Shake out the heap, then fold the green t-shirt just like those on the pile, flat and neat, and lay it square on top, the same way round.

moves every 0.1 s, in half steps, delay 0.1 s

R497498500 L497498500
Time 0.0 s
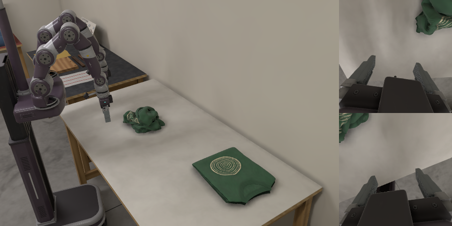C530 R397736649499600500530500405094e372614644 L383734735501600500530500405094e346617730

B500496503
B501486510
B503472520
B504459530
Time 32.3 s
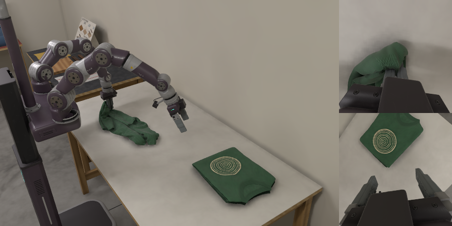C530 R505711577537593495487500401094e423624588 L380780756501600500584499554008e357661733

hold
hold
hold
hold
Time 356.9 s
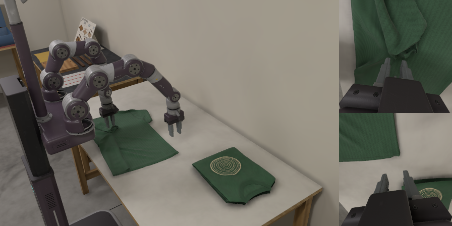C530 R492750619500600500584500555038e448642600 L394771684500600500582500557026e385645679

L500498500500500500503
R494504500 L511488512500502500500
R493510501 L524476527500504500500
R491512502 L533470538500506500500
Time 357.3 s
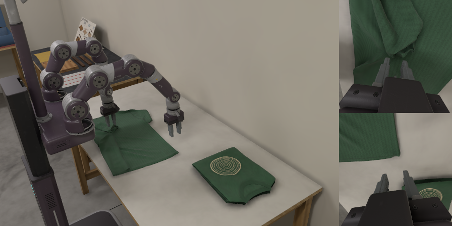C530 R491751619500600500584500555038e448643600 L397769687500600500583499556029e388643682

R490512501 L534472536500506500500
R489510499500502500500 L530478532500504500500
R492508499 L525482529500504500500
R492508499 L524482527500504500500
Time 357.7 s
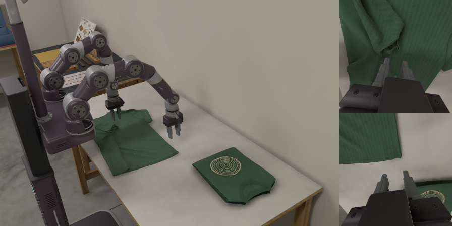C530 R490754620500600500584500554038e448644600 L404764694500600499585500552029e393638688

R490508501 L525482529501504502503
R489514502 L538486544500506500500
R486520502 L557488562502510499500
R484524503500502500500 L567492571502512499500
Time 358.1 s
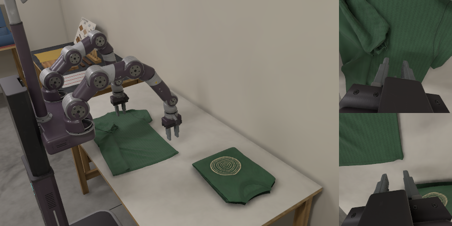C530 R487758620500600500584500554038e448645601 L412761704500600500588500548032e392638690

R484524503 L570498574500510500504
R484522503 L570502571500510500500
R483522502 L569504570502512499500
R483522499500502500500 L569508570502512499500
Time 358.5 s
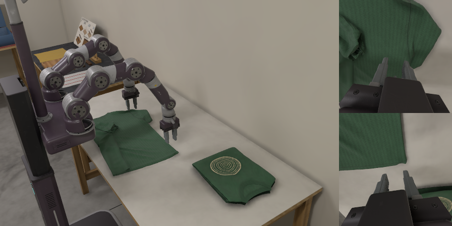C530 R484764621500600500585500553038e448648603 L430761722499600500592501539036e394648695

R484522500 L568512568500510497500
R490514501 L545510546500508497500
R494504500 L517504517502504499503
hold
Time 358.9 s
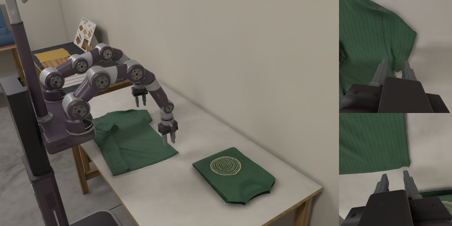C530 R482767621500600499585500553038e448650604 L438763730499600499594501535039e396660698

hold
hold
hold
hold
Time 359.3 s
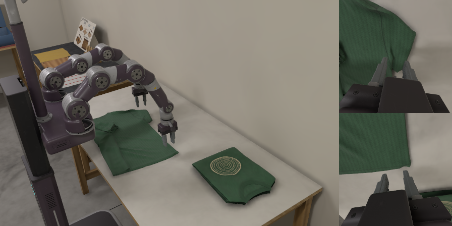C530 R482767621500600500585500553038e448650604 L438763730500600500594500535039e396659698

hold
B502500500
B511501500
B520501500
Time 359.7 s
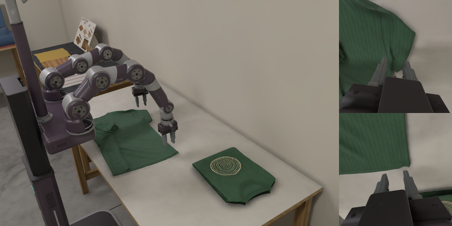C530 R483766622500600500585500553038e450650605 L438762730500600500594500535039e398659699

L503502503 B523501500
B517501500
hold
R489492494502500499500
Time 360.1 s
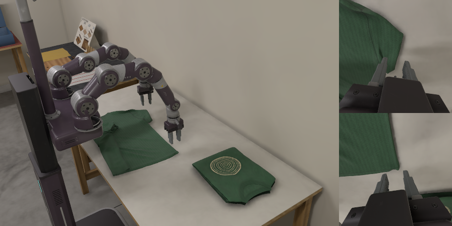C530 R491767627499600499585501553038e455650609 L446764736499600500594501535039e404659704

hold
hold
hold
hold
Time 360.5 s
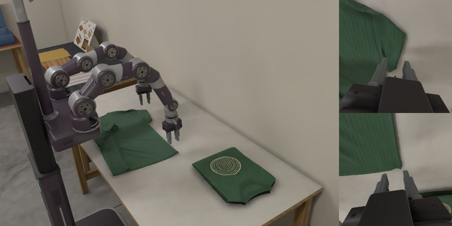C530 R489767626500600500585500553038e455650609 L444763735500600500594500535039e403659703

hold
hold
hold
R497518497498500501500 L494524505500500503500
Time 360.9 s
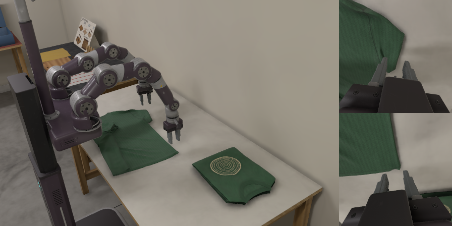C530 R489766626500600500585500553038e455650609 L444763735500600500594500535039e403659703

R497542497497500505500 L495552515498502504500
R497552497497500505500 L493564519497502505500
R497548497498500504500 L493558519498502504500
R496540495 L494548511500502503500
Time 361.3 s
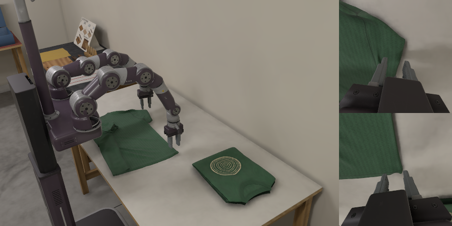C530 R489777626496600498585505553038e458660610 L444775739496600498594505534039e403674706

R496534495500500500500 L494536502
R497530497 L496532498
R499528498 L497532500
R500518500 L498518501
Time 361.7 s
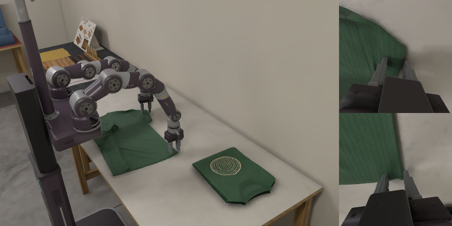C530 R489784625496600498585505553038e459666610 L443783739495600498594506533039e403684706

L499504498
hold
hold
hold
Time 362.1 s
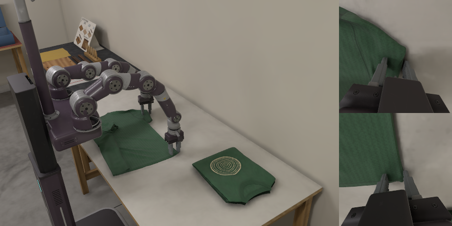C530 R489785625496600498585505553038e459667610 L443784739495600498594505533039e403684706

hold
hold
R500498500
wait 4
R497500500 L497500500
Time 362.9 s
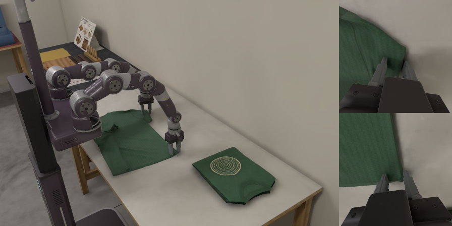C530 R489785626496600498585505553038e459667610 L443784739495600498594505533039e403684706

R497502500 L497502500
R499502498 L499504498
R499502498500500500492 L499502498500500500492
hold
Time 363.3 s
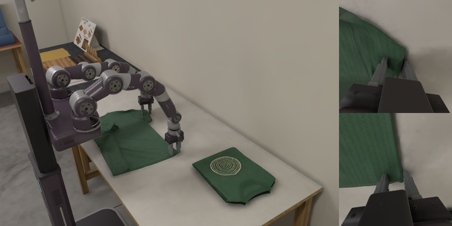C530 R489786626496600498585505553029e459668611 L443785739495600498594505534031e403686706

R499502498500500500497 L497500497502500499497
L497502497
hold
R498500501
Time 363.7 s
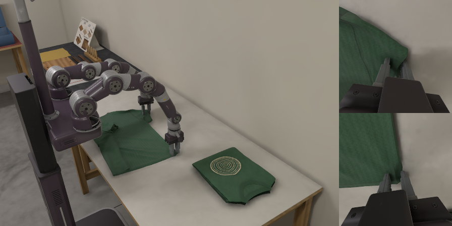C530 R489786625496600498585505553026e459669611 L443785739495600499594505533028e403685706

R497500500500500500493 L499502498500500500492
R499500498
R499502498 L499502498499500498497
hold
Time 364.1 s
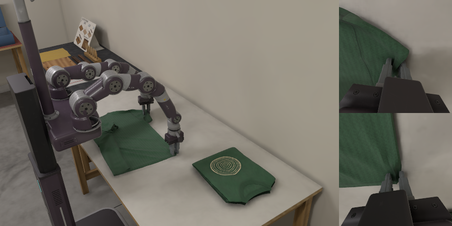C530 R489786626496600498585505553019e459669611 L443785739495600498594505533018e403686706

hold
hold
R499502498500500500492 L499504498500500500492
hold
